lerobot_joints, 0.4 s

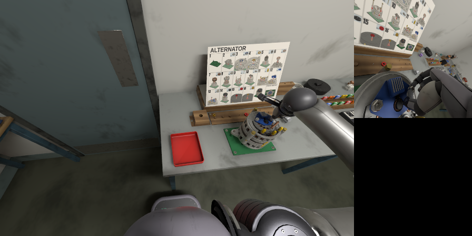R joints 100 99 86 117 -122 -87 75, 399 -443 167, -3 4 -100, 55 -84 -5, 3, tips 14 28 90, 15 50 92, 5 36 55, -8 34 50. Torso joints 810. Base. Head -6 54. Camera 123 -9 613, 58 -6 -81, -10 -100 0
{"j1.pos": 100.1, "j2.pos": 99.0, "j3.pos": 85.9, "j4.pos": 117.3, "j5.pos": -121.7, "j6.pos": -86.8, "j7.pos": 74.6, "grip.pos": 3, "thumb_x.pos": 14.3, "thumb_y.pos": 27.8, "thumb_z.pos": 90.3, "index_x.pos": 15.1, "index_y.pos": 49.7, "index_z.pos": 91.6, "middle_x.pos": 5.1, "middle_y.pos": 36.4, "middle_z.pos": 55.0, "ring_x.pos": -8.2, "ring_y.pos": 33.6, "ring_z.pos": 50.0, "t1.pos": 809.7, "forward.pos": 0.0, "left.pos": 0.0, "turn_left.pos": 0.0, "pan.pos": -5.6, "tilt.pos": 54.4}

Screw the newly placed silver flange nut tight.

{"j1.pos": 103.2, "j2.pos": 106.1, "j3.pos": 84.6, "j4.pos": 108.9, "j5.pos": -95.1, "j6.pos": -64.5, "j7.pos": 6.9, "grip.pos": 10, "thumb_x.pos": 14.1, "thumb_y.pos": 24.1, "thumb_z.pos": 90.5, "index_x.pos": 14.2, "index_y.pos": 53.7, "index_z.pos": 91.6, "middle_x.pos": 5.1, "middle_y.pos": 36.5, "middle_z.pos": 56.3, "ring_x.pos": -8.2, "ring_y.pos": 33.7, "ring_z.pos": 51.5, "t1.pos": 809.7, "forward.pos": 0.0, "left.pos": 0.0, "turn_left.pos": 0.0, "pan.pos": -5.5, "tilt.pos": 54.3}
